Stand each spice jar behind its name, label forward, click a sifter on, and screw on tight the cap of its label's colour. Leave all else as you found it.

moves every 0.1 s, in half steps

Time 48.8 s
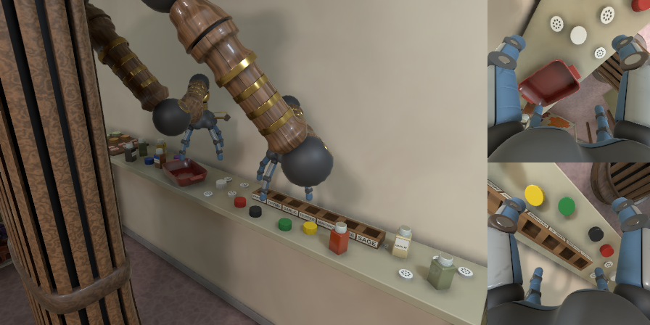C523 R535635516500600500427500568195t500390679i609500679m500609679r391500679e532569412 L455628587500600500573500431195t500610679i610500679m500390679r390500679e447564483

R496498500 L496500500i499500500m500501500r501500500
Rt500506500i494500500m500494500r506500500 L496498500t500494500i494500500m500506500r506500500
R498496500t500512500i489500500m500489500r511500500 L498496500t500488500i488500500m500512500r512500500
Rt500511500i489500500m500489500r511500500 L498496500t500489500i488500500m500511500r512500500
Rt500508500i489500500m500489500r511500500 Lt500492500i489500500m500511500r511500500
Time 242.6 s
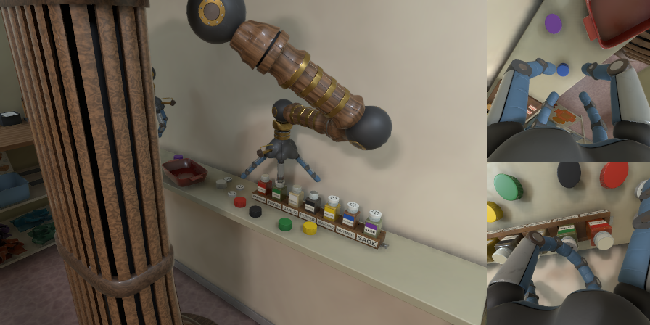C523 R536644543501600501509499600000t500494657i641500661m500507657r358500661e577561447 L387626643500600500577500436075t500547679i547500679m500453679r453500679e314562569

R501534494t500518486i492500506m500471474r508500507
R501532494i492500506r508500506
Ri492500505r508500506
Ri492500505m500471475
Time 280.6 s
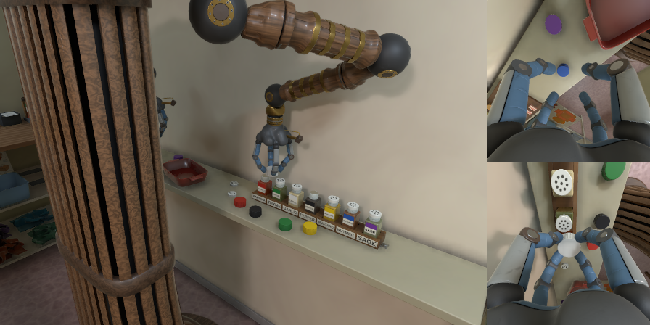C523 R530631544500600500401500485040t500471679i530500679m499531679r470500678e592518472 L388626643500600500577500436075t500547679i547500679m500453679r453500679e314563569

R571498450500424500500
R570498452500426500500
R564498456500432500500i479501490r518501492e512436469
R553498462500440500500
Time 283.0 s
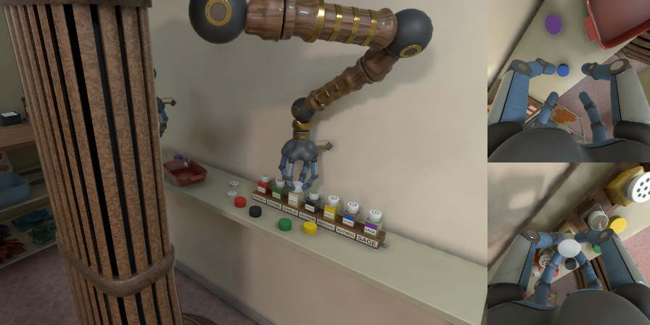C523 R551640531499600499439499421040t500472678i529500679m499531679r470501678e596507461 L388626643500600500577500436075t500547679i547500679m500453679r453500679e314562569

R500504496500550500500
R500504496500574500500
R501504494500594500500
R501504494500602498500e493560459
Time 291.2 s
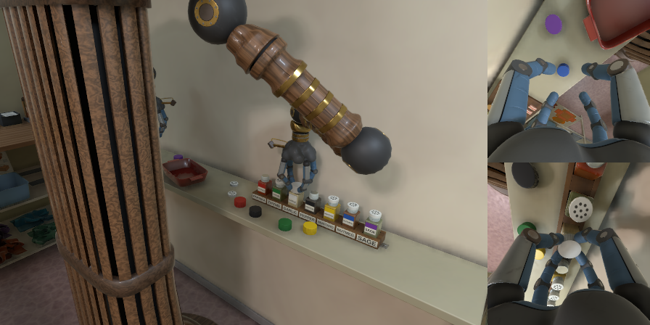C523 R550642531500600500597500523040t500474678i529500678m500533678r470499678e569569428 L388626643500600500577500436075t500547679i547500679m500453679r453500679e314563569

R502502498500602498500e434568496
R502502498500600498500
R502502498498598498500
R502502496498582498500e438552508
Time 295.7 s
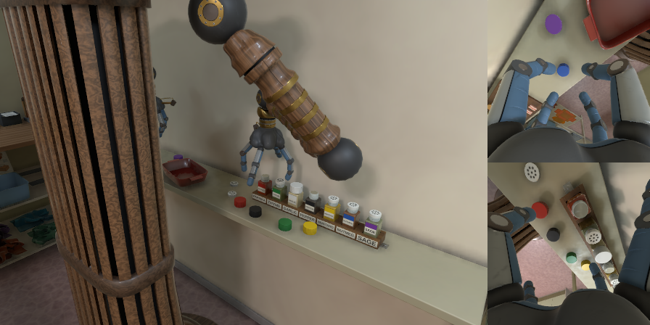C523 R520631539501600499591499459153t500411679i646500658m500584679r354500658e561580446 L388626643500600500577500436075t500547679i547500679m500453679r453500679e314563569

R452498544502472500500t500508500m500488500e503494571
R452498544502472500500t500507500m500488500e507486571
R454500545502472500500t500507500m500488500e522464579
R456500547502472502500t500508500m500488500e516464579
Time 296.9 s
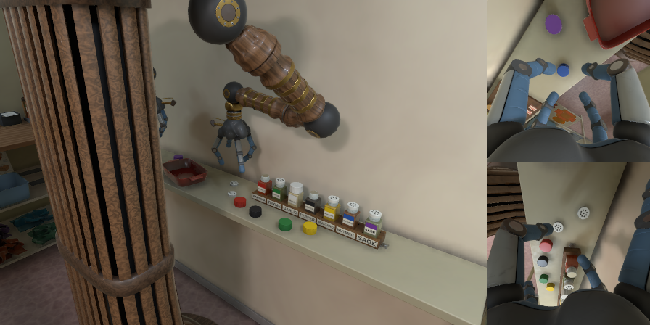C523 R490634572501600499597499524071t500449679i646500658m500539670r354500658e558568494 L388626643500600500577500436075t500547679i547500679m500453679r453500679e314563569

R470502531502482500500t500512492m500495493e480488544
R477500523502486500500t500510489e484490534
R484500516502488500500t500508491
R491500507t500505493
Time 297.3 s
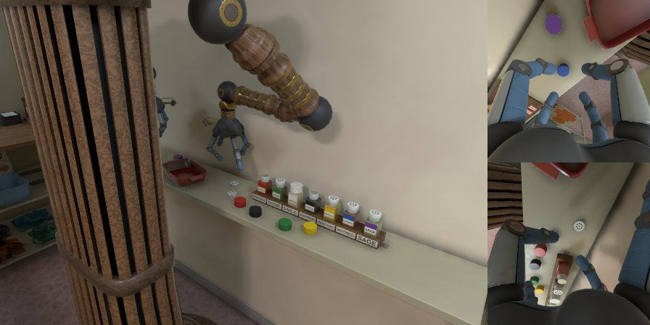C523 R484634579501600500593499536052t500463668i646500658m500534663r354500658e554565502 L388626643500600500577500436075t500547679i547500679m500453679r453500679e314563569

R498500500
Rt500502497
Rt500501502i499500501m500495498r501500501
Rt500498503i501500500m499500500r500500499
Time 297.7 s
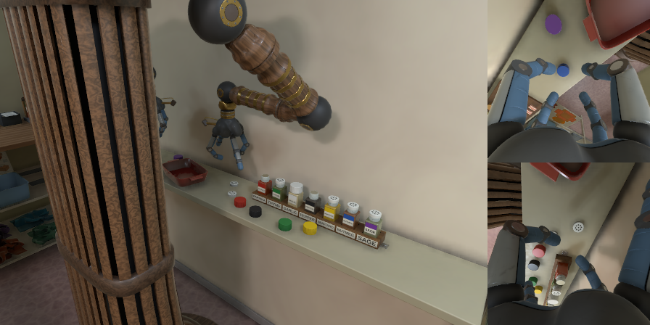C523 R484634579501600500593499536047t500466664i646500658m500533662r354500658e554565502 L388626643500600500577500436075t500547679i547500679m500453679r453500679e314563569

Rt500500499m500501500
Rm500502501r499500499
R500506496
R502518498
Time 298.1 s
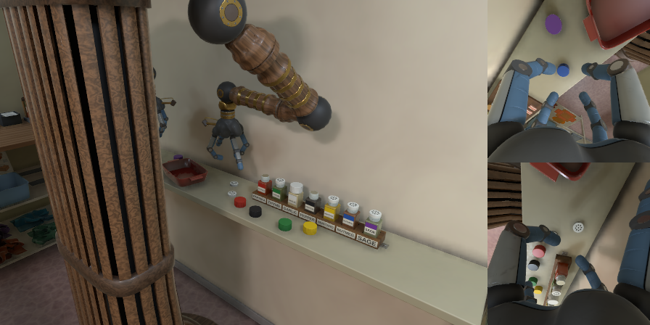C523 R484635579501600500593499536048t500466663i645500658m500533663r354500657e554566502 L388626643500600500577500436075t500547679i547500679m500453679r453500679e314563569

R511544509
R521568523e488510502
R525578527e485510504
R525572525e483512504
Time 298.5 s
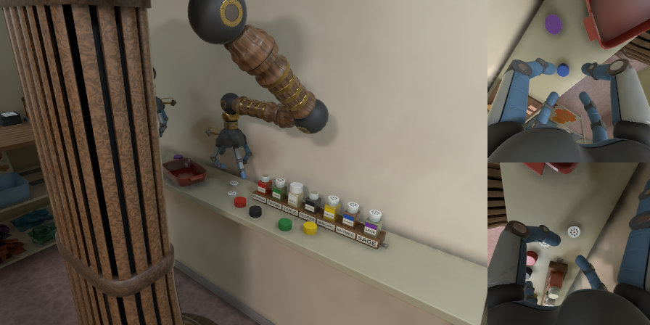C523 R488649583501600500593499536048t500466663i645500658m500534663r354500657e551568502 L388626643500600500577500436075t500547679i547500679m500453679r453500679e314563569

R514550514e488510502
R504526502
R500508496502500500500
R500500496
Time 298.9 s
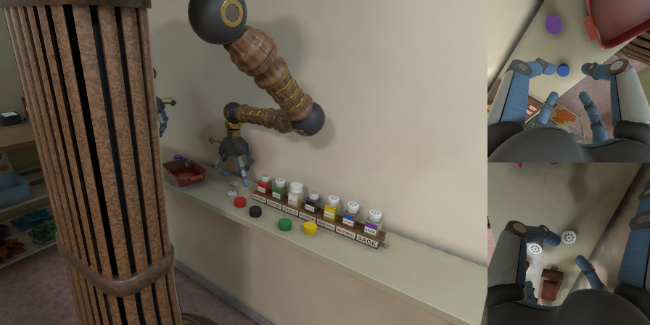C523 R489656586501600500593499536048t500466663i645500658m500534663r354500657e549570502 L388626643500600500577500436075t500547679i547500679m500453679r453500679e314563569

hold
hold
hold
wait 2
R500506498
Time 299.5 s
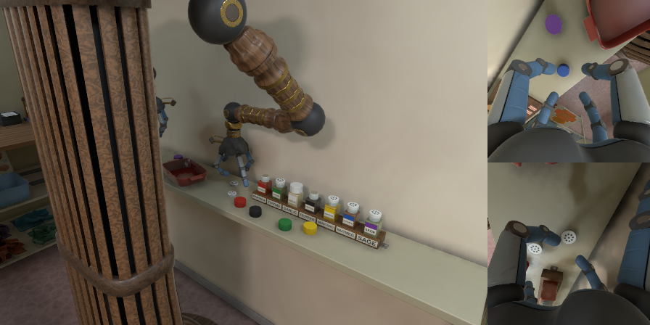C523 R490656586501600500593499536048t500466663i645500658m500534663r354500657e550570502 L388626643500600500577500436075t500547679i547500679m500453679r453500679e314563569

R500518498
R498530498
R500538498
R500540498e486508502
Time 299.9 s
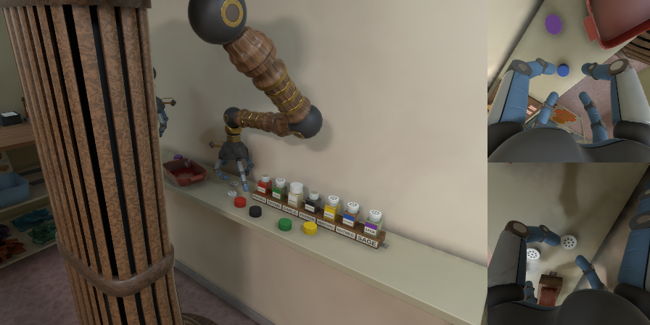C523 R489663586501600500593500536048t500466663i645500658m500534663r354500657e547572501 L388626643500600500577500436075t500547679i547500679m500453679r453500679e314563569

R500538498e487506504
R502530498
R500520496
R500510496
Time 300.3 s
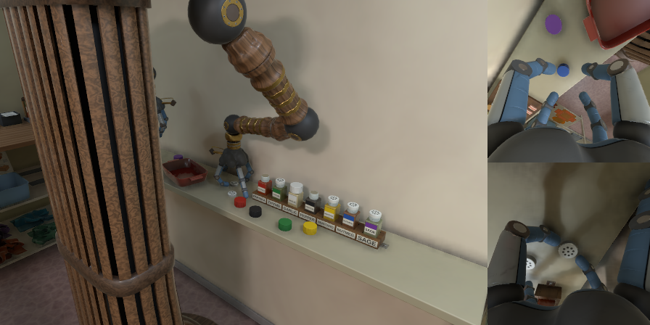C523 R489670586501600500593500536047t500467662i645500658m500533663r354500657e545574501 L388626643500600500577500436075t500547679i547500679m500453679r453500679e314563569

hold
hold
hold
R500500496t500505501m500495501
R500498496t500510501m500489501
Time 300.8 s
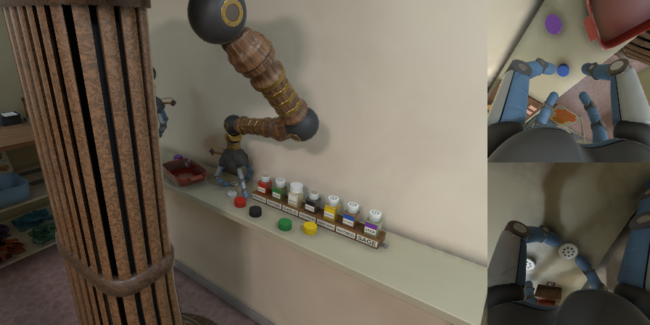C523 R489670586501600500593499536045t500468662i645500658m500532663r354500657e545574501 L388626643500600500577500436075t500547679i547500679m500453679r453500679e314563569

Rt500510500m500488500
Rt500505500m500495500
Rt500501498i500500499m500498497r501500501
Rt500503496i497500503m500495495r506500506
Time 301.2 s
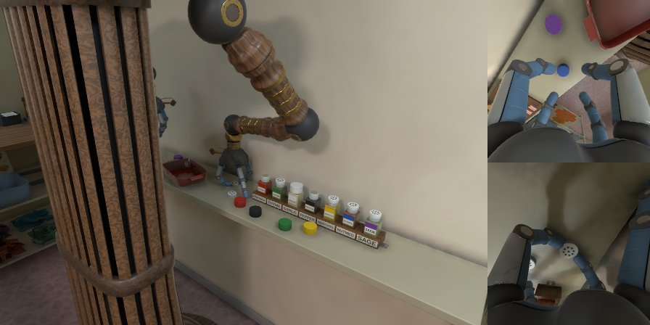C523 R490669586501600500593499536033t500474664i645500659m500527664r354500657e545574501 L388626643500600500577500436075t500547679i547500679m500453679r453500679e314563569

Ri492500506m500494495r508500506
Rt500504498i491500507m500494497r508500506
Ri492500506r508500506
Ri492500506r508500506
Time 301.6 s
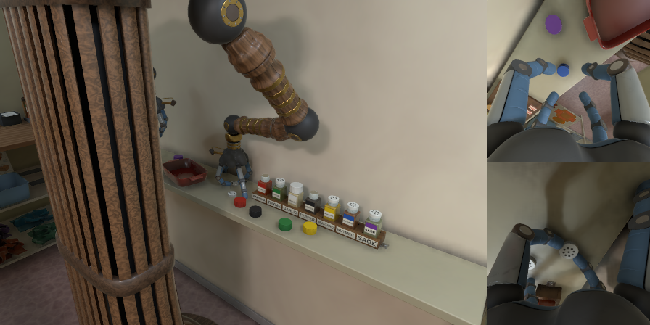C523 R489670586501600500593499536033t500474662i638500665m500526662r362500664e545574501 L388626643500600500577500436075t500547679i547500679m500453679r453500679e314563569

R500498498
R500490498i492500506r508500505
R500478496i492500505r508500505
R500448496i494500504r508500505e515482508
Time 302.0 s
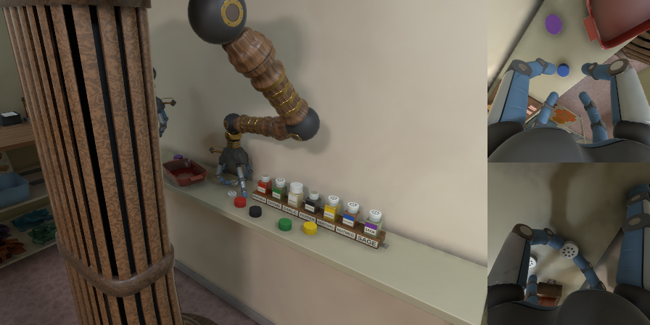C523 R489667586501600500593499536033t500474662i630500670m500527663r370500669e546574501 L388626643500600500577500436075t500547679i547500679m500453679r453500679e314563569

R502420498i497500502r508500505e523472509
R507406495500496500500i495500503r508500505e527470507
R510404485500492500500i497500502r509500504e534466504
R528408469498480500500e550460490
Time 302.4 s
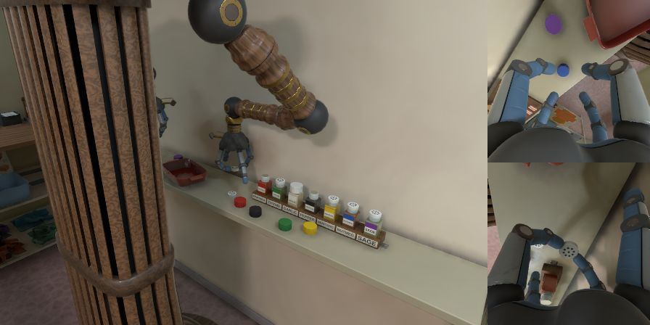C523 R490648585501600501592499539033t500474662i625500673m500527663r379500675e553567501 L388626643500600500577500436075t500547679i547500679m500453679r453500679e314563569

R548416452498464500500i499500500r505500502e564456472
R567442434498452500500i500500499e573456449
R578470421498444500500i499500500e575454433
R583490418498442502500i496500502e572454426
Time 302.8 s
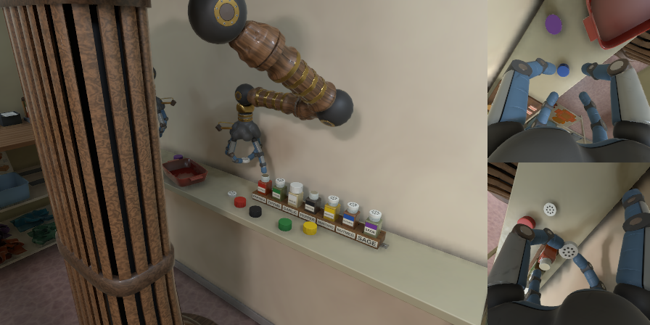C523 R504635572501600501574498568033t500474662i624500673m500527663r384500677e569558489 L388626643500600500577500436075t500547679i547500679m500453679r453500679e314562569

R581500419498442500500i494500503e566454426
R571508428498448500500e551458434
R557516443498460500500e537466448
R537516464498476500500i497500501e520480470
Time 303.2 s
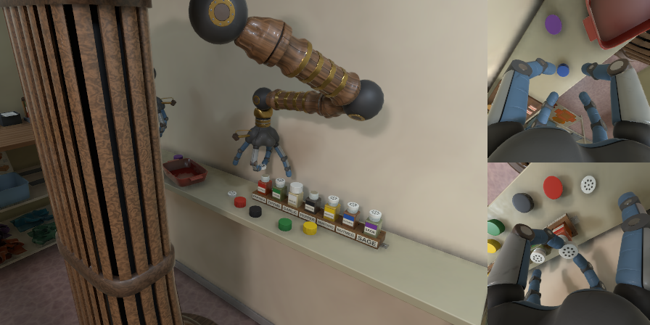C523 R519637556500600502542499591033t500474662i619500676m500527663r384500677e581549473 L388626643500600500577500436075t500547679i547500679m500453679r453500679e314563569

R518510482498488500500
R507504491498494500500
R502502496
hold
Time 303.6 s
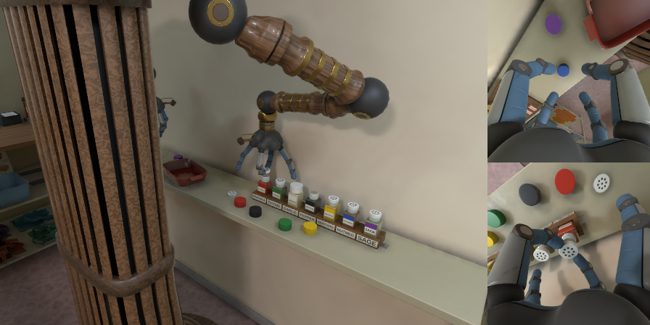C523 R522639554500600501536499593033t500474662i616500677m500527663r384500677e582547471 L388626643500600500577500436075t500547679i547500679m500453679r453500679e314563569

hold
hold
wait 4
R500502498
R500506498
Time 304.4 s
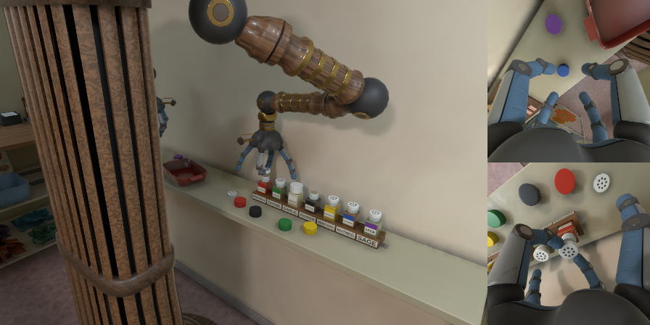C523 R522639554500600500537500593033t500474662i616500677m500527663r384500677e582548471 L388626643500600500577500436075t500547679i547500679m500453679r453500679e314563569

R500512498
R500516498
R500518496
R500516496
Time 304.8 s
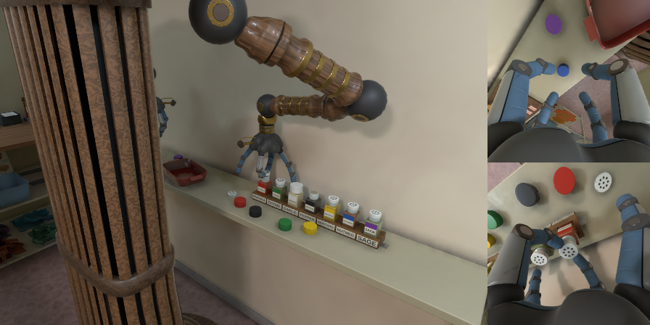C523 R522642554500600500537500593033t500474662i616500677m500527663r384500677e581549471 L388626643500600500577500436075t500547679i547500679m500453679r453500679e314563569

R500512496
R500508496
R500504498
hold
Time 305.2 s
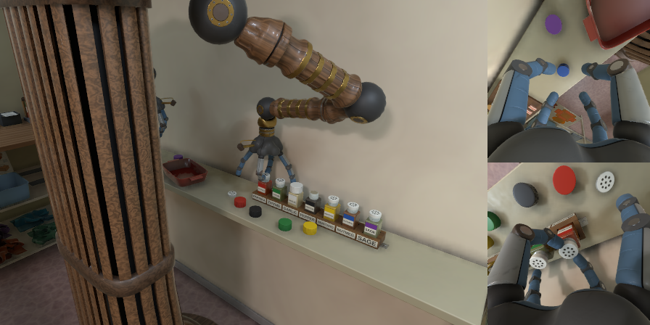C523 R522645554500600500537500593033t500474662i616500677m500527663r384500677e580550471 L388626643500600500577500436075t500547679i547500679m500453679r453500679e314563569

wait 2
R500500496t500502499m500497498
Rt500500499m500499500
R500496498t500499500m500501500
R500488498t500498500m500502500
R500480496t500498500m500502500
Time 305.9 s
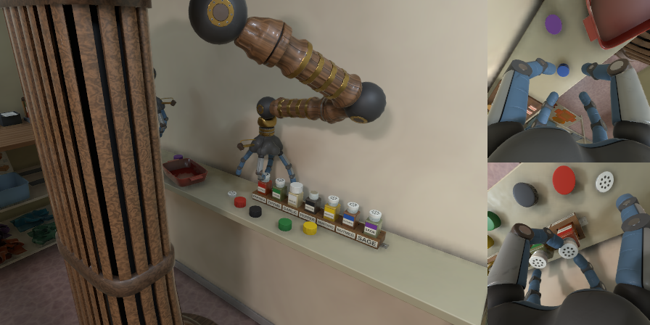C523 R522644554500600500537500593036t500473663i616500677m500528663r384500677e581550471 L388626643500600500577500436075t500547679i547500679m500453679r453500679e314563569

R500478496
Rt500499500i507500497r493500497
R500496498t500499500i517500491r482500490
Ri517500490r480500488
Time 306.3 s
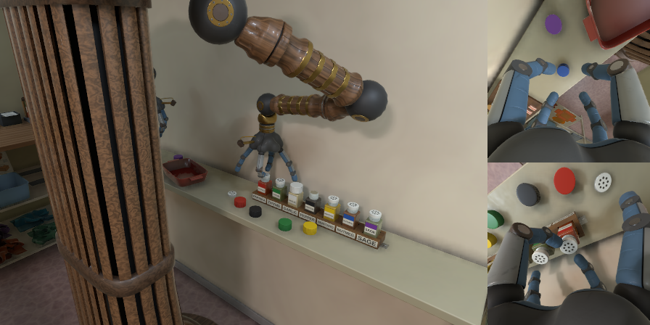C523 R522641554500600500537500593039t500471663i624500673m500529663r377500673e581549471 L388626643500600500577500436075t500547679i547500679m500453679r453500679e314563569

Ri516500489r482500488
Rt500503500i516500488m500497500r485500489
Rt500505500m500495500
R500502496m500495500
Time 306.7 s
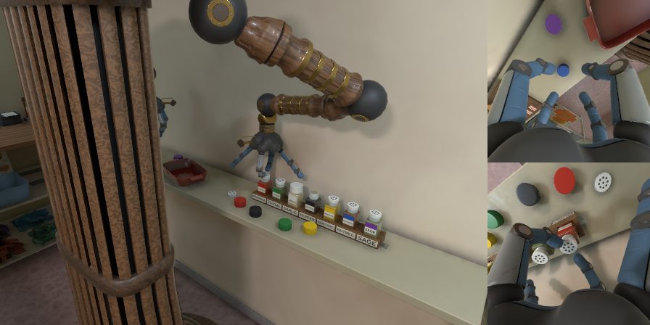C523 R522641554500600500537500593034t500473663i645500659m500527663r355500659e581549471 L388626643500600500577500436075t500547679i547500679m500453679r453500679e314563569

Rt500504500m500495499
Rt500504500m500495499
Rt500504500m500495500
Rt500504500m500496500
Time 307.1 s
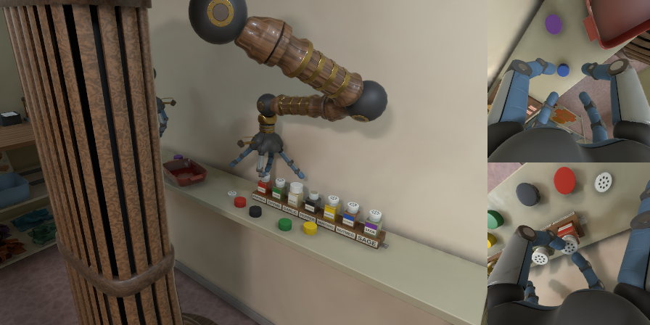C523 R522641554500600500537500593023t500479663i646500657m500521663r354500658e581549471 L388626643500600500577500436075t500547679i547500679m500453679r453500679e314563569

Rt500504500m500495500
R500500498t500505500m500495500
Rt500505500m500495500
Rt500505500m500495500
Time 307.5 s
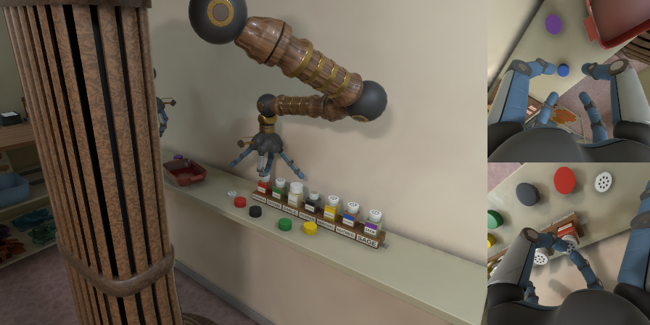C523 R522641554500600500537500593011t500485663i646500657m500515663r354500658e581549471 L388626643500600500577500436075t500547679i547500679m500453679r453500679e314563569

R500504498t500505500m500495500
R500510496t500505500m500495500
R499520496t500505500m500495500
R500528496t500504501m500496501e493508505
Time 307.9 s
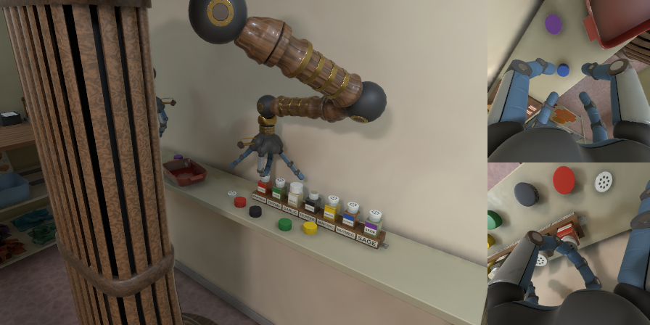C523 R522643555500600501537499593000t500492661i646500657m500508661r354500658e581550471 L388626643500600500577500436075t500547679i547500679m500453679r453500679e314563569

R500532496t500501500m500497498e493510505
R500536496t500509493i496500503m500484487r503500503e492514503
R501536494t500516486i493500506m500474476r507500506e492516503
Rt500518486i492500506m500471474r509500508
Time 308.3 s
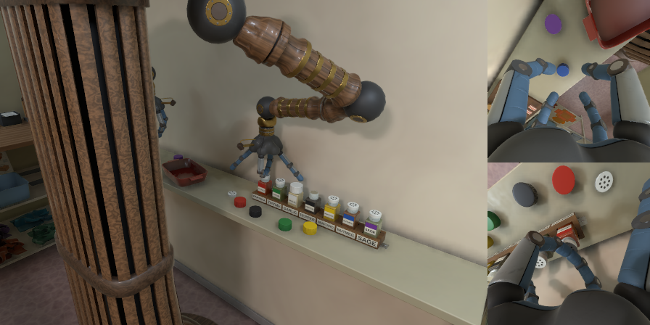C523 R522644555500600501537499593000t500494656i642500661m500507657r357500660e580550471 L388626643500600500577500436075t500547679i547500679m500453679r453500679e314563569

R501530494t500517488i492500506m500472476r508500506
Ri492500506m500472477r509500506
R501528494t500516489i493500505m500473477r504500503
R500516496t500507495i499500500m500483487r497500498
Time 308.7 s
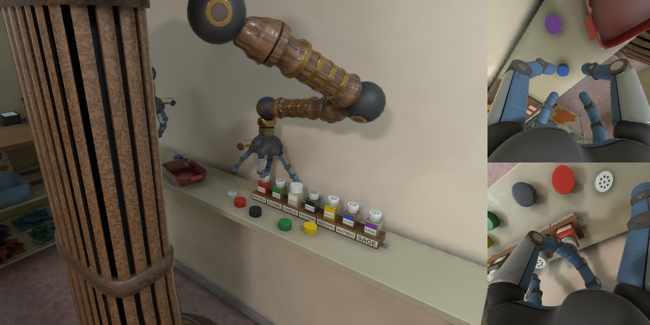C523 R522644555500600501537498593000t500494656i633500668m500507657r372500671e581550471 L388626643500600500577500436075t500547679i547500679m500453679r453500679e314563569

R500502496t500490503i508500494m500505500r491500494
R500492496t500480505i514500489m500521505r486500489
R501482494t500479506m500523506
R501484494t500482505
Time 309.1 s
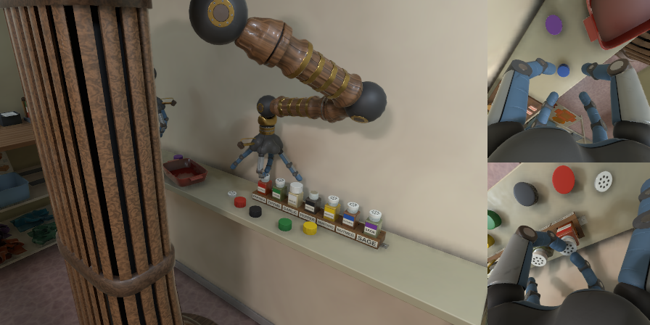C523 R522642555500600500537500593026t500476661i643500660m500522661r359500662e581550471 L388626643500600500577500436075t500547679i547500679m500453679r453500679e314563569

R499490496t500493502m500508502r495500496
Rr497500497
R500500498t500501500
Rr498500498
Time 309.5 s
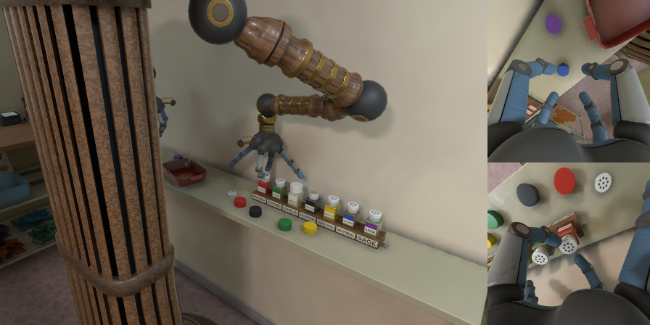C523 R522641554500600500537500593041t500469663i645500658m500530663r355500659e581549471 L388626643500600500577500436075t500547679i547500679m500453679r453500679e314563569

R500502498
R500506496
R500512496
R500514496
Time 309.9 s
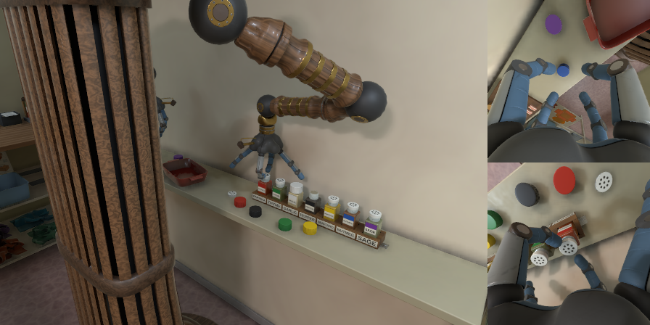C523 R522643554500600500537500593041t500470663i645500658m500530663r354500657e581550471 L388626643500600500577500436075t500547679i547500679m500453679r453500679e314563569

R500512498
R500508498
hold
hold
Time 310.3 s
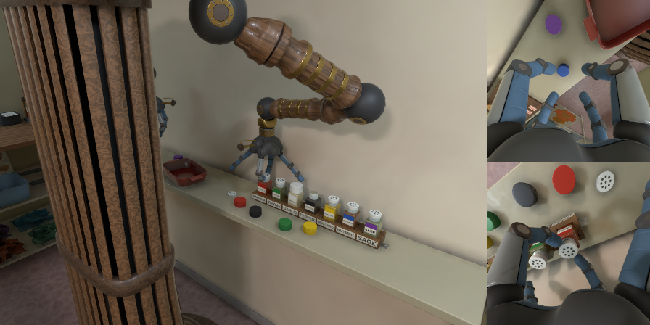C523 R522645554500600500537500593041t500470663i645500658m500530663r354500657e580551471 L388626643500600500577500436075t500547679i547500679m500453679r453500679e314563569

hold
R500500496t500506500m500495500
R500502496t500511500m500489500
Rt500503498i499500501m500496498r501500501e501496506
Rt500504496i495500504m500492494r507500506
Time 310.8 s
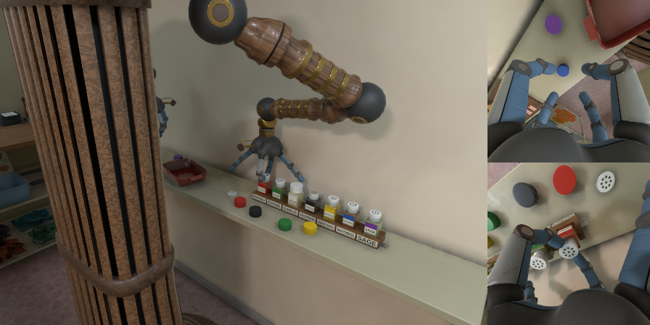C523 R522645554500600500537499593033t500474663i645500658m500527663r355500658e580551471 L388626643500600500577500436075t500547679i547500679m500453679r453500679e314563569

Rt500507492i492500506m500487489
Rt500508494i492500506m500487491r508500506
R500496498t500509495i492500506m500486492r508500506
R500492498i492500505r508500506
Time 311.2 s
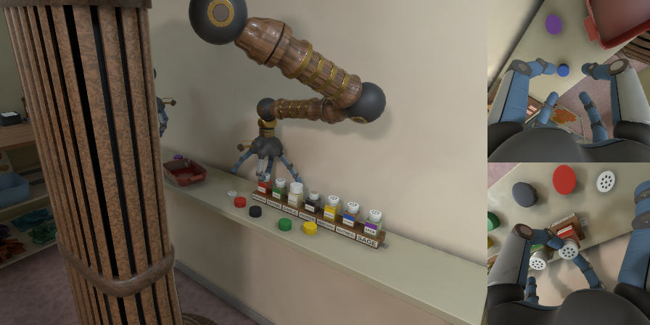C523 R522645554500600500537500593031t500475662i635500666m500526662r365500666e580551471 L388626643500600500577500436075t500547679i547500679m500453679r453500679e314563569

R500488498i492500505r508500505
R500486496i492500505r508500505
Ri493500504r508500505
R500496498i493500504r508500505
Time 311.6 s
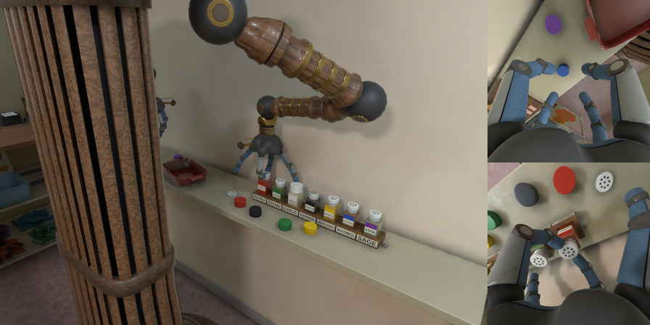C523 R522643554500600500537500593031t500475662i625500672m500526662r375500672e581550471 L388626643500600500577500436075t500547679i547500679m500453679r453500679e314563569

Ri494500504r508500504
Ri495500503
R500498496i494500503r504500502
Ri494500503r504500502
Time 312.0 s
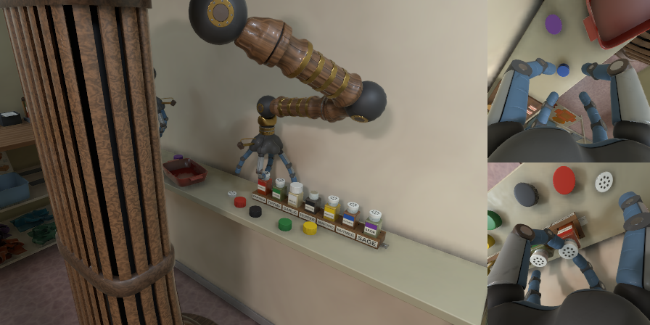C523 R522643554500600500537500593031t500475662i618500675m500526662r382500676e581550471 L388626643500600500577500436075t500547679i547500679m500453679r453500679e314563569

hold
hold
R500502498
R500506498
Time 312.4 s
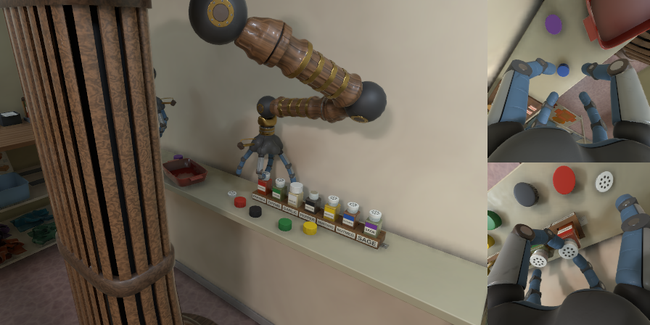C523 R522644554500600500537500593031t500475662i615500677m500526662r384500677e581550471 L388626643500600500577500436075t500547679i547500679m500453679r453500679e314563569

R500508496
R500508496
hold
hold
hold
